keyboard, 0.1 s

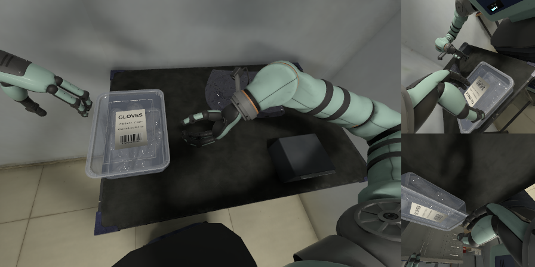R 1 315 193, -99 2 -15, 8 91 -42, 18, tips 13 24 104, 18 54 105, 3 54 105. L -230 274 193, 0 100 1, -99 0 -12, 60, tips 12 -3 105, 18 -75 105, 4 -75 105. Base. Head -20 44. Camera 462, 9 86 50, 100 -10 0

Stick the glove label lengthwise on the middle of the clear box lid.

R> x1 L> a1 r1
